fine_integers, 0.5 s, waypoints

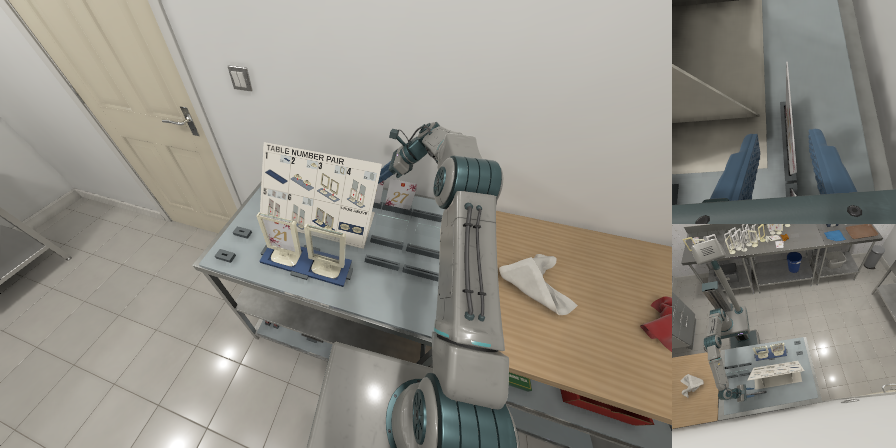R 750 195 176, 3 61 -79, 100 -5 0, 40. Base. Camera -1 170 746, 64 16 -75, 25 -97 0
75048,19458,17580,-18976,-18000,-6416,3954,0,0,0

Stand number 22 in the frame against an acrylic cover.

75088,19433,17581,-18966,-18024,-6429,3276,-1,0,-1
